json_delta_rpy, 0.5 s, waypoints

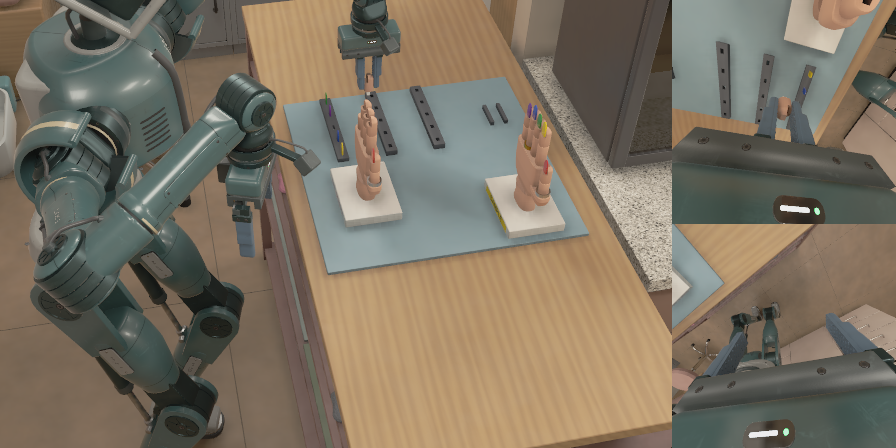R 353 -298 1219, 0 0 -100, 0 -100 0, 110. L 445 270 1053, 1 0 -100, -94 -35 -1, 18. Base. Camera 619 -1283 2215, -11 70 -70, 99 15 0

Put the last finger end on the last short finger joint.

{"right": {"position": {"x": -0.1, "y": 0.0, "z": 0.0}}, "left": {"position": {"x": 4.0, "y": -96.5, "z": 63.0}, "rotation": {"roll": 0.0, "pitch": 0.1, "yaw": 0.0}, "grip": 0.00}, "base": {"forward": -0.1, "left": 0.0, "turn_left": 0.0}}
